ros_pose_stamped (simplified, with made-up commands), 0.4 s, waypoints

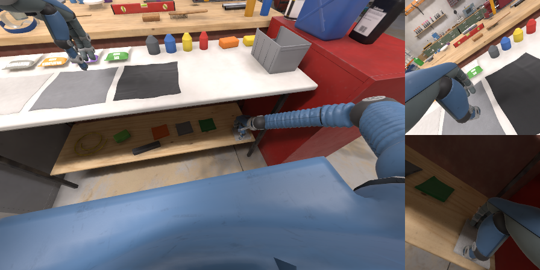R 680 -429 294, 1 0 -100, 100 -5 1, 76, tips 26 24 198, 37 126 200, 7 126 200, -22 126 194. L 718 332 917, 0 0 -100, -100 0 0, 48, tips 27 -38 198, 37 -111 199, 7 -112 199, -22 -113 194. Camera 90 -16 1171, 57 -11 -81, -19 -98 0
right_pose: {position: {x: 0.6802, y: -0.4285, z: 0.2942}, orientation: {x: 0.724, y: 0.690, z: 0.001, w: 0.003}}
right_gripper: {position: 0.0761}
right_thumb: {thumb_x: 0.0262, thumb_y: 0.0238, thumb_z: 0.1981}
right_index: {index_x: 0.0372, index_y: 0.1256, index_z: 0.2000}
right_middle: {middle_x: 0.0070, middle_y: 0.1258, middle_z: 0.1997}
right_ring: {ring_x: -0.0224, ring_y: 0.1263, ring_z: 0.1939}
left_pose: {position: {x: 0.7184, y: 0.3316, z: 0.9166}, orientation: {x: -0.706, y: 0.708, z: 0.000, w: 0.000}}
left_gripper: {position: 0.0485}
left_thumb: {thumb_x: 0.0267, thumb_y: -0.0375, thumb_z: 0.1977}
left_index: {index_x: 0.0366, index_y: -0.1115, index_z: 0.1994}
left_middle: {middle_x: 0.0075, middle_y: -0.1124, middle_z: 0.1993}
left_ring: {ring_x: -0.0216, ring_y: -0.1130, ring_z: 0.1936}

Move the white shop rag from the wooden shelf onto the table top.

right_pose: {position: {x: 0.6799, y: -0.3914, z: 0.2931}, orientation: {x: 0.724, y: 0.690, z: 0.001, w: 0.003}}
right_gripper: {position: 0.0765}
right_thumb: {thumb_x: 0.0265, thumb_y: 0.0239, thumb_z: 0.1981}
right_index: {index_x: 0.0363, index_y: 0.1257, index_z: 0.1990}
right_middle: {middle_x: 0.0070, middle_y: 0.1259, middle_z: 0.1989}
right_ring: {ring_x: -0.0224, ring_y: 0.1265, ring_z: 0.1939}
left_pose: {position: {x: 0.7183, y: 0.3317, z: 0.9166}, orientation: {x: -0.707, y: 0.707, z: 0.001, w: 0.000}}
left_thumb: {thumb_x: 0.0268, thumb_y: -0.0374, thumb_z: 0.1977}
left_middle: {middle_x: 0.0075, middle_y: -0.1118, middle_z: 0.1995}
left_ring: {ring_x: -0.0217, ring_y: -0.1130, ring_z: 0.1936}
